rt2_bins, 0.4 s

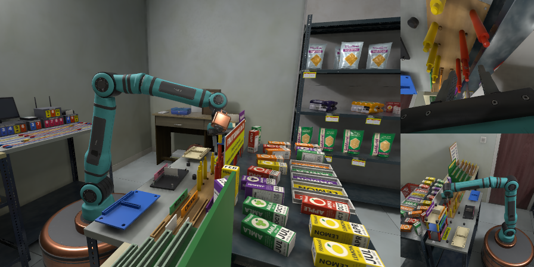R 599 449 156, 39 -19 -90, 44 90 0, 42. Base. Camera 1304 -169 458, -79 56 -24, 57 82 1

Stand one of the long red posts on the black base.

0 128 128 93 128 128 128 157 128 128 128
